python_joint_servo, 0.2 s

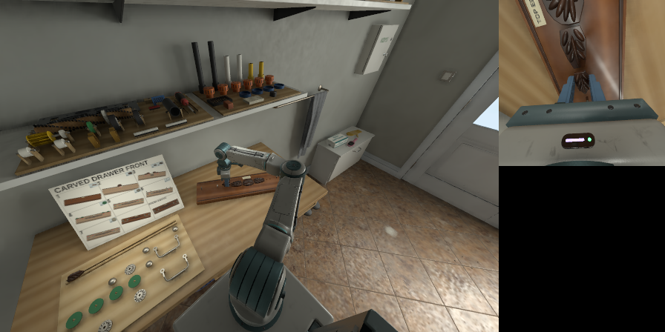R joints 71 89 86 93 -89 86 149, 557 -248 52, 0 1 -100, -80 60 1, 26. Torso joints 585. Base. Camera -14 94 764, 55 -50 -67, -67 -74 0
arm.servo_j([1.237, 1.552, 1.500, 1.626, -1.547, 1.499, 2.605])
arm.gripper.move(0.026)
torso.move(0.585)
base.move(0.000, 0.000, 0.000)

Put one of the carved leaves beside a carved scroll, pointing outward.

arm.servo_j([1.237, 1.559, 1.489, 1.625, -1.554, 1.488, 2.605])
arm.gripper.move(0.014)
